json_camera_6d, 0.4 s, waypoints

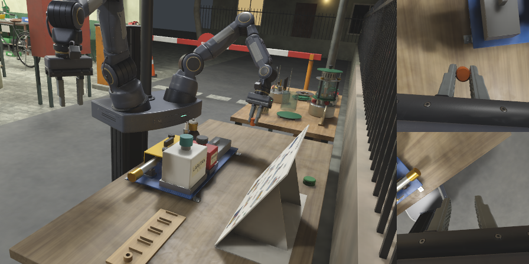R -350 -85 891, -8 93 35, -81 14 -57, 36. L 249 -52 1472, -30 95 0, -81 -25 54, 19. Base. Camera 592, 7 -94 -35
{"right": {"position": [-0.350, -0.085, 0.891], "rotation": [0.579, 0.326, -0.747, -0.812, 0.143, -0.566], "gripper": 0.036}, "left": {"position": [0.249, -0.052, 1.472], "rotation": [-0.511, -0.159, -0.845, -0.806, -0.254, 0.535], "gripper": 0.019}, "base": [0.000, 0.000, 0.000]}

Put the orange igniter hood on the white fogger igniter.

{"right": {"position": [-0.350, -0.085, 0.890], "rotation": [0.579, 0.326, -0.747, -0.812, 0.144, -0.566], "gripper": 0.036}, "left": {"position": [0.130, -0.073, 1.426], "rotation": [-0.824, -0.331, -0.460, -0.346, -0.349, 0.871], "gripper": 0.011}, "base": [0.000, 0.000, 0.000]}
